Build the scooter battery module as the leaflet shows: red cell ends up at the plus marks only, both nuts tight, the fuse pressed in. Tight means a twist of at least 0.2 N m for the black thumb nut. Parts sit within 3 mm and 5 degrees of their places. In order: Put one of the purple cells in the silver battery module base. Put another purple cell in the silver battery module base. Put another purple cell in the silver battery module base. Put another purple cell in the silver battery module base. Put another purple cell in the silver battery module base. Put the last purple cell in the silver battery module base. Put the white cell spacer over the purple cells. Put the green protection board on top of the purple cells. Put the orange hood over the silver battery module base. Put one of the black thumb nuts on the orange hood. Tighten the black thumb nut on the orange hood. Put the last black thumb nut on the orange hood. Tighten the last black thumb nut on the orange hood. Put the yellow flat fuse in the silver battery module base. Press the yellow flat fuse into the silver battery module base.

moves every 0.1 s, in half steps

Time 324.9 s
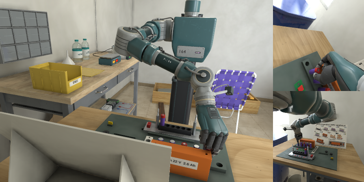C520 R559589367491600498521500402007t515531625i516561626m507544574r490540566l478540559e492516437

Rt502518494i503483493
Rt501517494m500500497r500500497l501501497
Rt501518494m500500497r500500497
Rm500500497l500500498
Rm500500497r500500497l500500498
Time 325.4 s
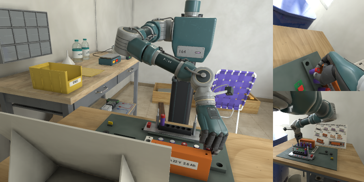C520 R559589367491600498521500402005t515532624i516560625m507544568r490540561l479540555e492516437

hold
R502496501m500500497r500501497l500501498
R502482501
R503468504m500500497r500501497l500501498
R495458522497506501500
R487456545495514502500m500501498r500501498l500501498
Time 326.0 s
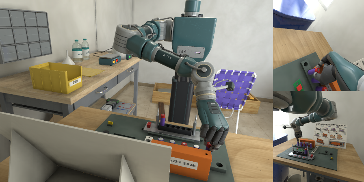C520 R559583369491600497520499402005t515532624i516560625m507544564r490541557l478541552e491513438

R476468571491522500500
R471480589488526501500e455494528
R466488598487530502500e457502529
R467488600487530502500e465506527
R467490600487530502500e469508524
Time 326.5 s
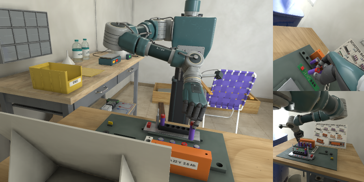C520 R551578388489599490499490401005t515532624i516560625m507545563r490542556l478542551e480512445

R468490598487530502500e475514521
R468492598487532502500e483518516
R470496595490530502500e489520512
R478510570492522502500
R488528539496512503500
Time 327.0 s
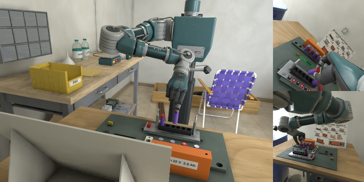C520 R542576412486597482474478406005t515532624i516560625m507545563r490542556l478542551e475517449

R498524517t503517494r499501500
hold
hold
hold
R500500500498500499500
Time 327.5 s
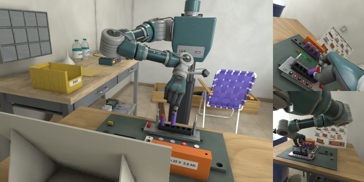C520 R541579415484597481471477407005t515533624i516560625m507545563r490543556l478542551e476519449

R498500499499500497500
R498504499499500497500
R502508501
R504510502
R504506502
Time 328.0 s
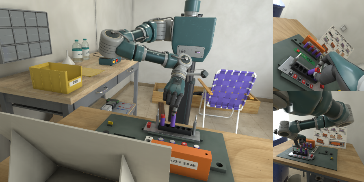C520 R540581415486597481470477407005t515533624i516560625m507545563r490543556l478542551e475520451

R503502506
R504502509501500498500
R503500506505500498500
R503500499511500497500
R499500493516500495500e487480507
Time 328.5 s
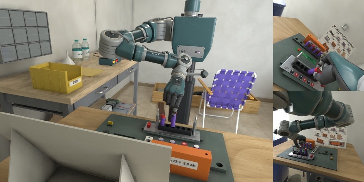C520 R541581416487598483470480407005t516533624i516560625m507545563r490543556l478542551e474520451

R498502487522500493500
R497502485523500492500
R499504486523500492500
R500502491
R502500496505500498500
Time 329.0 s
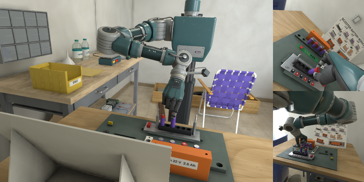C520 R540582413493600502470500405005t516533624i516560625m507545563r490543556l478542551e472517453

hold
hold
R501506503
R501514503
R502518501
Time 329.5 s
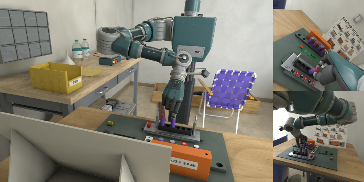C520 R540584413493600502470500405005t516533624i516560625m507545563r490543556l478542551e471518453

R502516501
R504510502
hold
hold
Rt501516495i503483494
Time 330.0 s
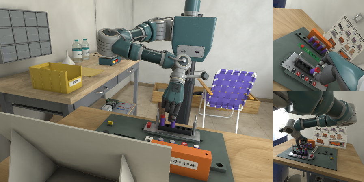C520 R540586413493600502470500405005t516533624i516560625m507545563r490543556l478542551e472519453

Rt500512497i502487496
Rt500504499i500496499
R502500501t500499500i499500500
Ri500501500
Rt500498500i500502500
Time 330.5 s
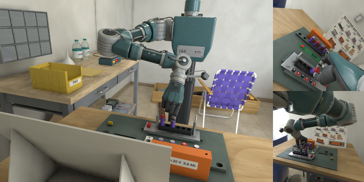C520 R540586413493600502470500405008t515531624i515562626m507545563r490543556l478542551e472519453

Rt500498500i500502500
Rt500494500i500506500m500500502r500499501l500499501
Rt500492500i500508500m500501504r500500503l500500503
Rt500494500m500500505r500499504l500499504
Rm499500506r500498507l501498506
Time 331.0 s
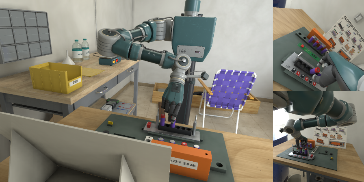C520 R540586413493600502470500405019t515523624i516570626m507546567r490542559l478542554e472519453

Rm499499505
Rm500499504r500499505l500499502
Rm500499504l500500502
hold
R502496501l501500501
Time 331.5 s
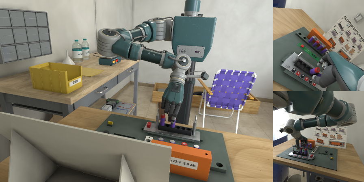C520 R540586413493600502470500405020t515522624i516571626m506544574r490540566l478540559e472519453

R502482501
R503468499l501499501
R503456490496506498500e499476497
R502454479493514496500e504476493
R503468465490522493500
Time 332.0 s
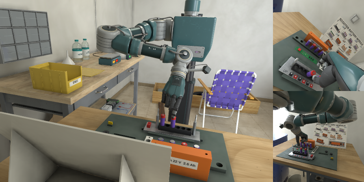C520 R540579411494600501467499406020t515522624i516571626m506544574r490540566l479539560e472515452

R503484452490528490500
R501494446488532489500
R503494447485532490500
R502496449485532490500
R502496449487532491500e524508481
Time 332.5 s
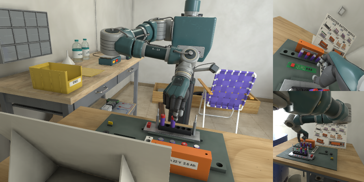C520 R540576397503599490441493420020t515522624i516571626m506544574r490540566l479539560e476519449

R503494447485532490500
R503494447485530490500
R502496449485532490500
R502496449487532491500
R505494448485532490500
